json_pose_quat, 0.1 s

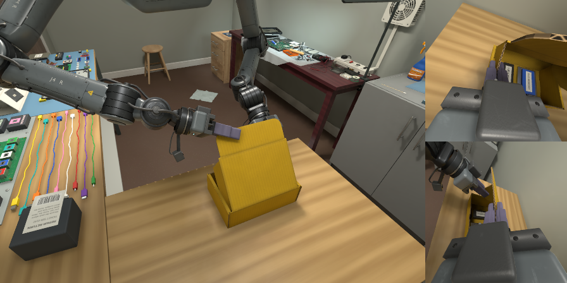R 475 -46 1072, 43 83 -34, 75 -12 66, 6. L 521 96 965, 86 -10 -49, -8 -99 8, 6. Base. Camera 847 -343 1437, -66 40 -64, 53 85 0
{"right": {"position": [0.475, -0.046, 1.072], "rotation": [0.092, -0.488, -0.659, -0.565], "gripper": 0.006}, "left": {"position": [0.521, 0.096, 0.965], "rotation": [0.052, 0.864, -0.015, 0.500], "gripper": 0.006}, "base": [0.000, 0.000, 0.000]}

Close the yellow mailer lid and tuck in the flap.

{"right": {"rotation": [0.092, -0.488, -0.658, -0.566], "gripper": 0.003}, "left": {"position": [0.521, 0.096, 0.964], "rotation": [0.052, 0.865, -0.015, 0.500], "gripper": 0.017}}
